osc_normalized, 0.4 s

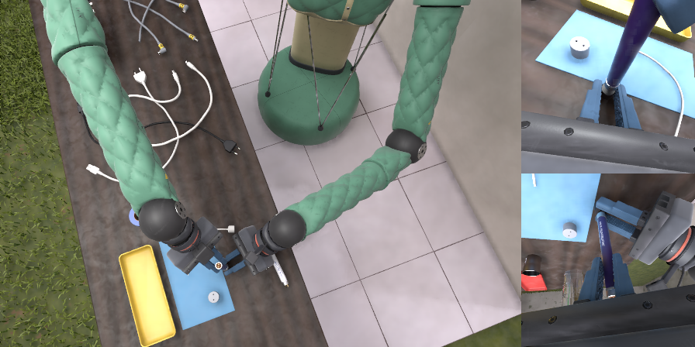R 971 -97 128, 25 51 -82, -90 44 1, 14. L 972 -84 18, 58 -59 -56, -71 -71 0, 18. Camera 972 0 966, -27 -7 -96, -27 96 1

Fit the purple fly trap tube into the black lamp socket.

[0.007, -0.002, -0.011, 0.000, 0.000, 0.000, 1.00, 0.000, 0.000, 0.000, 0.000, 0.000, 0.000, 0.73]
